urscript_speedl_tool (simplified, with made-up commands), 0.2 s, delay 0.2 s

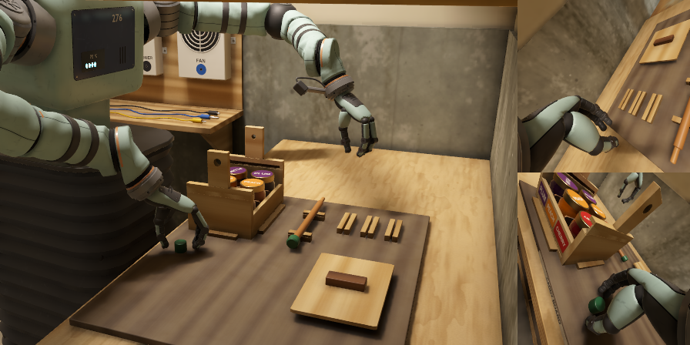R -140 443 885, -1 100 0, 100 1 8, 41, tips 13 13 104, 20 66 105, 5 67 105. L 198 329 1081, 0 100 0, -76 0 65, 18, tips 12 -23 105, 20 -54 106, 6 -54 105. Base. Camera 1272, 0 33 94, 100 0 0

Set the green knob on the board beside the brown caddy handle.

right: speedl(in_tool([0.000, 0.000, 0.000, 0.00, 0.00, 0.00]), a=5)
right: rq_move(165)
right: set_thumb([0.000, 0.005, 0.000])
right: set_index([0.000, -0.015, 0.000])
right: set_middle([0.000, -0.015, 0.000])
left: speedl(in_tool([0.000, 0.000, 0.000, 0.00, 0.00, 0.00]), a=5)
left: rq_move(197)
left: set_thumb([0.000, 0.000, 0.000])
left: set_index([0.000, 0.000, 0.000])
left: set_middle([0.000, 0.000, 0.000])
set_base([0.000, 0.000, 0.00])
